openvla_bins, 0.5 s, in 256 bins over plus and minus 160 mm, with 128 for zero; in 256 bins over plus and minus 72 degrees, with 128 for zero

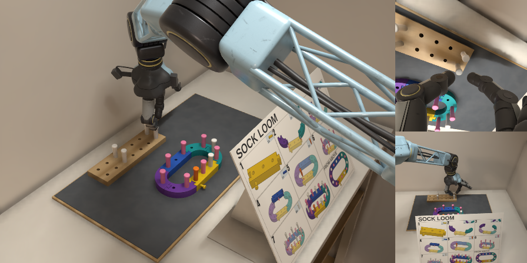R -113 -38 1281, 1 73 69, 22 -67 71, 21, tips 0 -23 176, 30 125 157, 0 21 178, -30 124 157. Base. Camera 823, 2 -81 -59

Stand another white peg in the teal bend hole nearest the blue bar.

128 138 135 128 128 128 35 128 128 128 128 128 128 128 128 128 128 128 128 128 128 128
